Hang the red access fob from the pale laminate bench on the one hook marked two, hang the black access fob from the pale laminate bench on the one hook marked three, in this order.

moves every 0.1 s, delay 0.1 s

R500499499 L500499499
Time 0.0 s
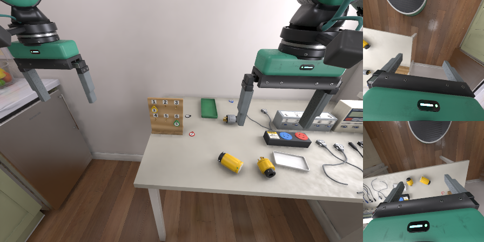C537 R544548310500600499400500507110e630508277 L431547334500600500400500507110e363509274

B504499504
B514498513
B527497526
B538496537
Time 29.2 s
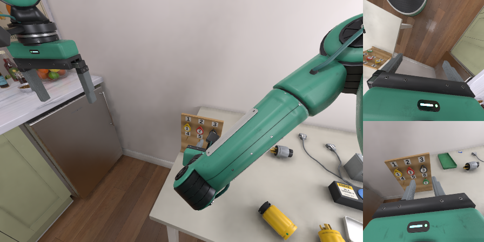C537 R525596345531531590595499468044e574516315 L431547334500600500400500507110e363509274

done
